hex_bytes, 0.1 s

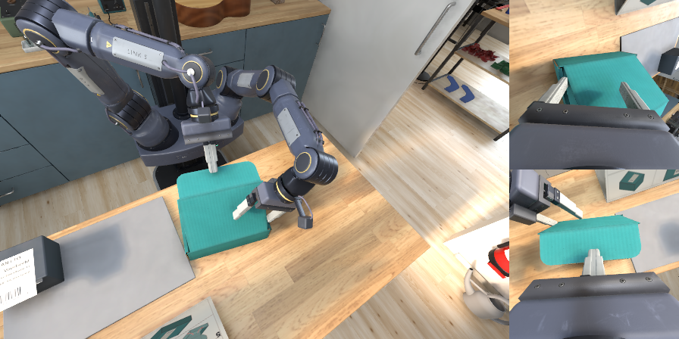R -56 495 341, 16 83 -54, -96 0 -29, 0. L 59 574 248, -47 87 -13, -85 -49 -17, 100. Base. Camera 714, 8 82 57, 99 -10 0

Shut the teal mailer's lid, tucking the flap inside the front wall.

8047F77FE800800800FFF800800800800800800174800800800
